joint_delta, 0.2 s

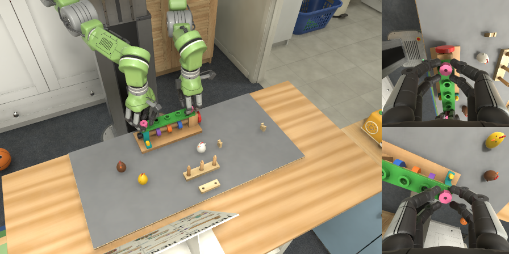R joints -17 -32 96 32 41 -119 123, 450 -88 114, 0 0 -100, 42 -91 0, 17, tips 19 -16 147, 18 17 147, -18 16 146, -18 -17 146. L joints -17 -14 51 77 64 -152 -104, 447 86 116, 0 0 -100, 100 -9 0, 17, tips 19 16 147, 18 -16 146, -18 -16 146, -18 17 147. Torso joints 764. Base. Camera 1131 -249 869, -59 30 -75, 43 90 2

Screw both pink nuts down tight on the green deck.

R499510456572532444426499t500500500i500500500r500500500 L499477554467499501610499t500500500i500500500m500500500r500499500 T499 B500500500
